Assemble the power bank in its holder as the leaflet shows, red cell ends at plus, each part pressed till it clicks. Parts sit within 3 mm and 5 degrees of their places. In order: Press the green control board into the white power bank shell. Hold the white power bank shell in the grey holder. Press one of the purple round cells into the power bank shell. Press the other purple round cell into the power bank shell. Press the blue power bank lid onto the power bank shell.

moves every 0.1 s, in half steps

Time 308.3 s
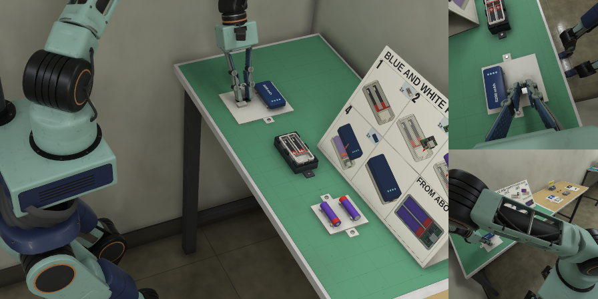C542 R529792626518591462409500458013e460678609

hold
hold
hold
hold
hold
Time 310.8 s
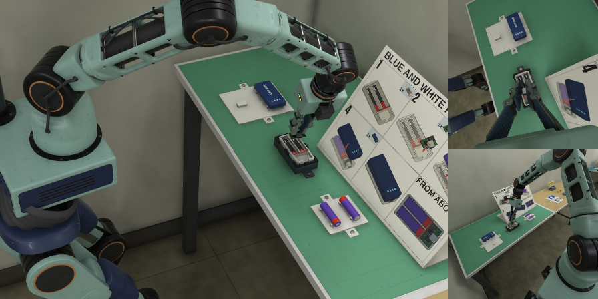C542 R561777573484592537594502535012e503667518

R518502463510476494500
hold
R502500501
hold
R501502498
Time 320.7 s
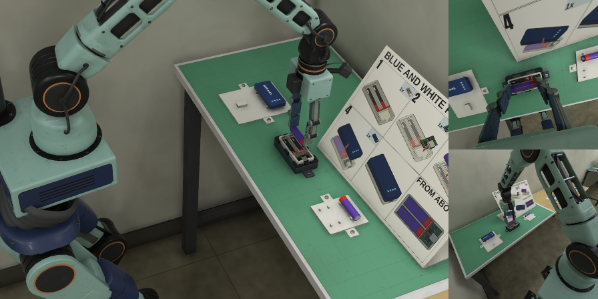C542 R562780576500600499542499409063e494658553

hold
R499502502
R500514508
R502526515
R503526511
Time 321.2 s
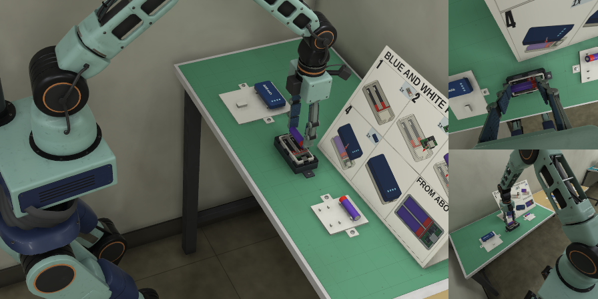C542 R562783578500600500542500409063e496660554

R501520504
R500516500
R500516500
R500518500
R500522500
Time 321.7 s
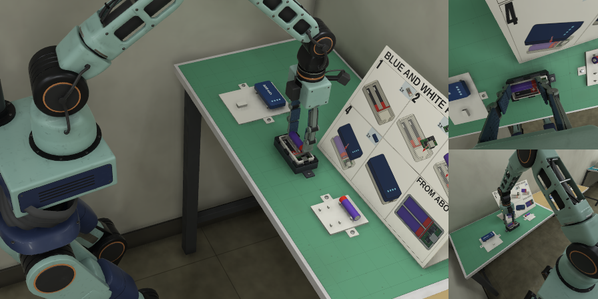C542 R562787578500600500542499409063e498662555

hold
hold
R500502500
R500492500
R500490500
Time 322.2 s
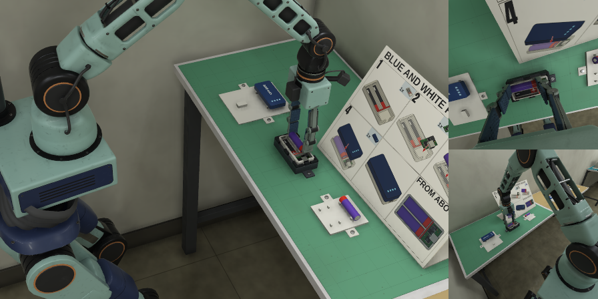C542 R562787578500600499542499409063e497662555

hold
R500498500
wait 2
R500502500
R500506500500500500510
R500506500
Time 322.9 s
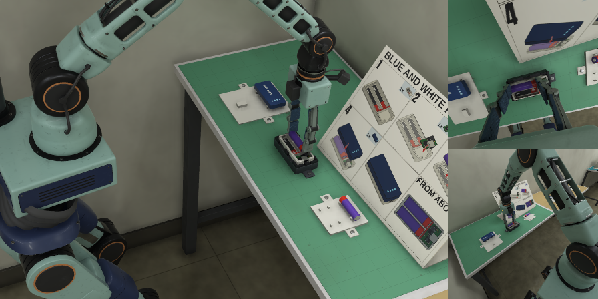C542 R562787578500600500542500409063e497662555

hold
hold
hold
hold
R503476497500500500506
R507454487
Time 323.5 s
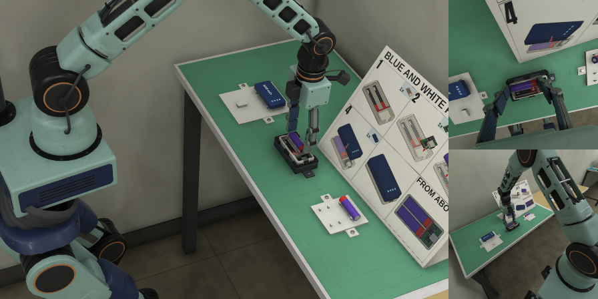C542 R562785578500600500542499409073e497661554

R522452454
R541470422
R552490404
R553506402502500501500
R553512400502500501500
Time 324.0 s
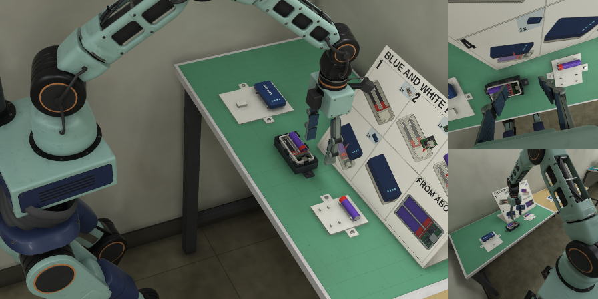C542 R573778558500600500542500409079e500662544

R553514400
R553514402
R552514404500500500500
R544512419
R529508444
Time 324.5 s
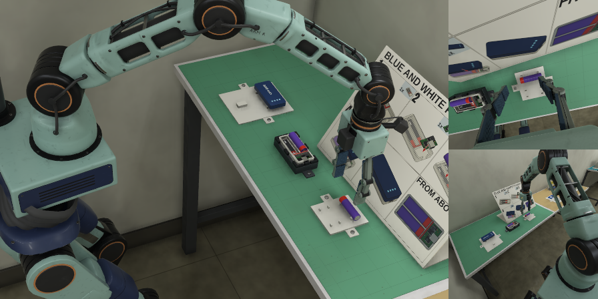C542 R586782532499600501542502409079e508673531

R515504473501500498500
R504500491
hold
R500500500
R499504502498500499500
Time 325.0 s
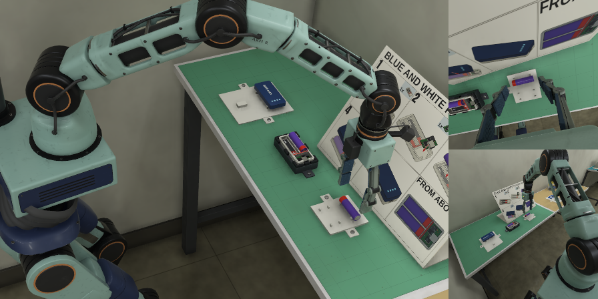C542 R588782528500600502542502409079e509675529

R501518504496500499500
R501534504496500499500
R501536502496500499500
R500528500
R499518502
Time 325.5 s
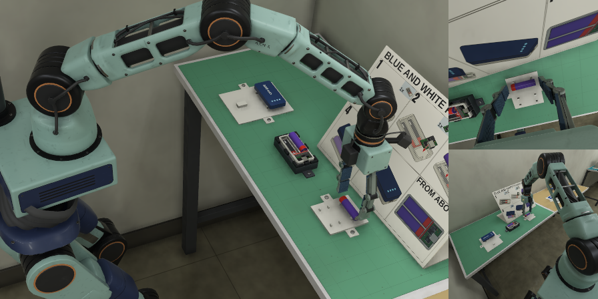C542 R589789529500600499542499409079e511678531

R500512500
hold
hold
R500500500500500500471
R500500500
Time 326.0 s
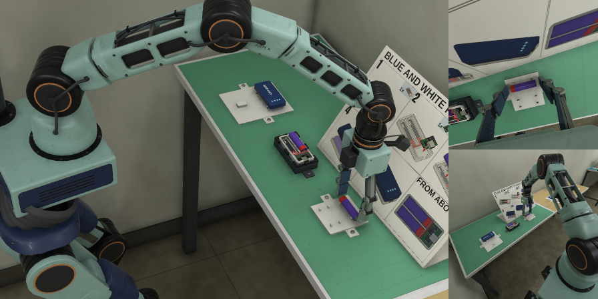C542 R588791529500600499542499409078e511678531

hold
hold
hold
hold
hold
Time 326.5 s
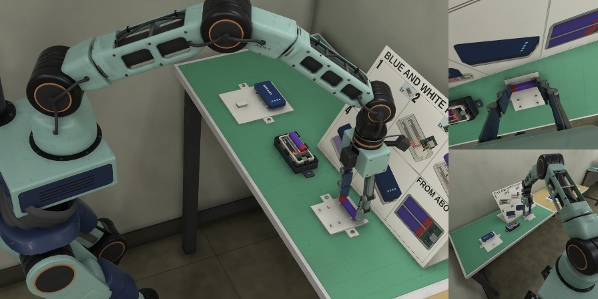C542 R588791529500600499542499409063e511678531

hold
R498472501500510500500
R494446507500524500500
R483440525501552498500
R473456540500580500500
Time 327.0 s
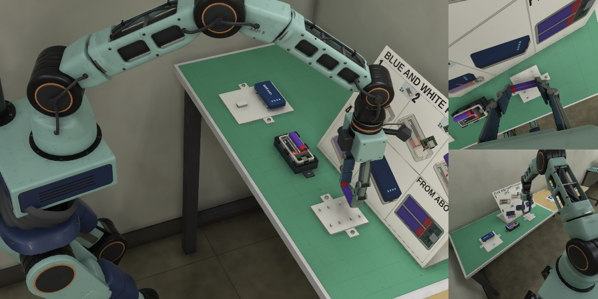C542 R586781532501600499514499401063e508672533

R469472548500594500500
R469486546500596500500
R470496542502596501500
R470500542502598501500
R471500538500594500500
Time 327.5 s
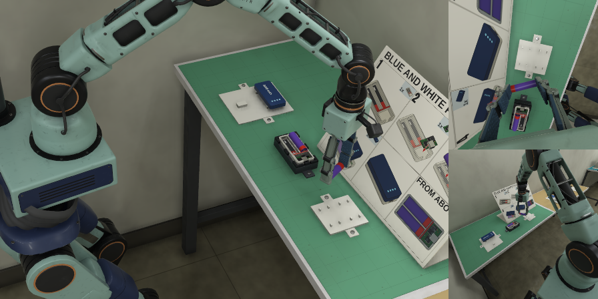C542 R579778543501600499437500422063e502665547

R471500538499596502500
R471500538500596500500
R471502538500596500500
R471502540500596500500
R473502540500596500500
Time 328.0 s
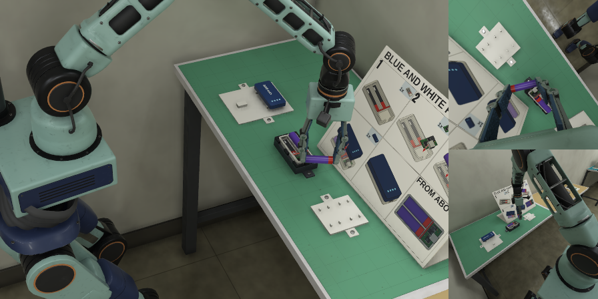C542 R570779555501600499401501511063e496662560

R470502542500594500500
R467502545500596500500
R464502550499596502500
R462504556499592502500
R463504554500570500500
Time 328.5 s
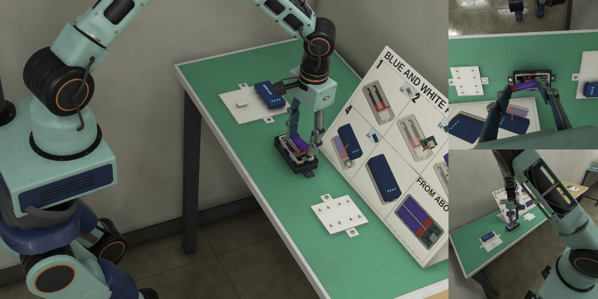C542 R561780569500600499444501583063e488662574

R467502547500546500500
R480500528500524500500
hold
R500500500
R500500500502500501500
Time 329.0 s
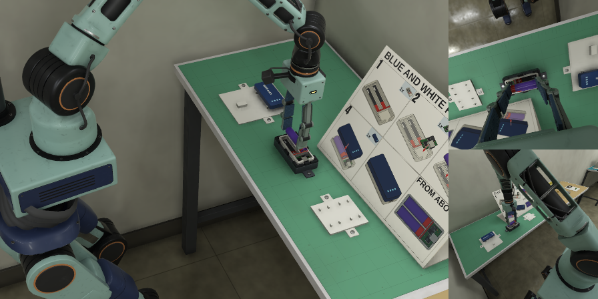C542 R557780574500600500458501591063e484662579

hold
R500502500
R493514504
R487528511499500502500
R489528510
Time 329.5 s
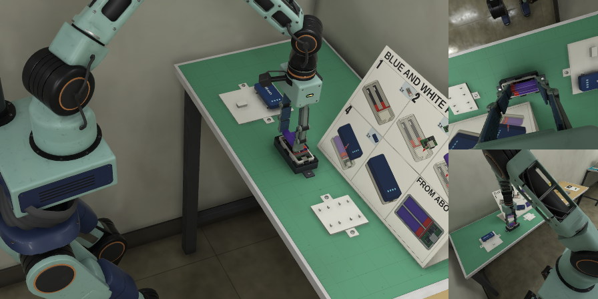C542 R556784575500600500458500591063e484663580

R497520503
R500514500
R500516500
R500520500
R500522500
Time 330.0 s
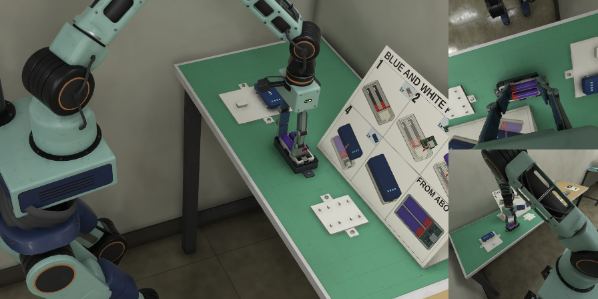C542 R555787575500600500458500591063e486665580

R500516500
R500514500
R500504500
R500494500
R500492500
